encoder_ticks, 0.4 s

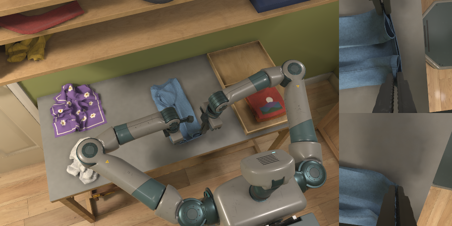R joints 102 21 -95 120 -82 74 4, 460 23 862, -1 18 -98, -100 -7 -1, 4. L joints 103 47 -96 132 100 -79 -2, 448 165 863, 0 -13 -99, -100 -7 1, 8. Torso joints 553. Base. Camera -106 368 2191, 47 -14 -87, -30 -95 -1
3205,2284,967,3413,1112,2885,2096,4,3217,2580,958,3549,3181,1144,2029,8,553,0,0,2048

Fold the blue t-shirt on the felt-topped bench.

3242,2286,1010,3321,1190,2935,2006,6,3267,2569,989,3449,3268,1099,1947,8,553,0,0,2048
